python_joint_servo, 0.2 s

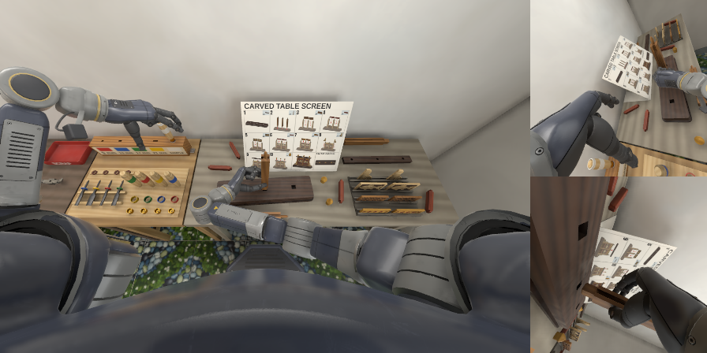R joints -54 32 -24 49 -58 -113 28, 396 11 120, 12 -95 -28, 99 12 1, 21, tips 15 28 124, 24 64 125, 6 64 125, -10 43 56, -22 42 51. L joints 78 67 -64 97 97 -86 -42, 443 309 309, 5 -7 -100, -56 83 -9, 96, tips 15 12 123, 23 -106 124, 6 -106 125, -10 -40 66, -21 -39 59. Torso joints 652. Base. Head 0 62. Camera 97 3 714, 47 0 -88, 0 -100 0
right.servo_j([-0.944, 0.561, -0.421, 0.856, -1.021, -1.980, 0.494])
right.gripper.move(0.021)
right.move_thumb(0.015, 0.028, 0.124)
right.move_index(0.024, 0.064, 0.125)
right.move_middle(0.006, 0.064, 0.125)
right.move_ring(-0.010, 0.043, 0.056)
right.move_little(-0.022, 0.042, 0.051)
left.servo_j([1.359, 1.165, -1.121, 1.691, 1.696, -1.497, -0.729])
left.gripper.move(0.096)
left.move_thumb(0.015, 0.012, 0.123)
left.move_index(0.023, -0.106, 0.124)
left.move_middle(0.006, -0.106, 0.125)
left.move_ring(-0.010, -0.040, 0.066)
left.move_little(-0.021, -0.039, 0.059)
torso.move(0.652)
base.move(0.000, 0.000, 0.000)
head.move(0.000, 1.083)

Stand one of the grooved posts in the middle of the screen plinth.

right.servo_j([-0.943, 0.539, -0.439, 0.866, -1.035, -1.953, 0.493])
right.gripper.move(0.006)
right.move_thumb(0.015, 0.047, 0.118)
right.move_index(0.023, 0.055, 0.122)
right.move_middle(0.005, 0.055, 0.122)
right.move_little(-0.021, 0.041, 0.052)
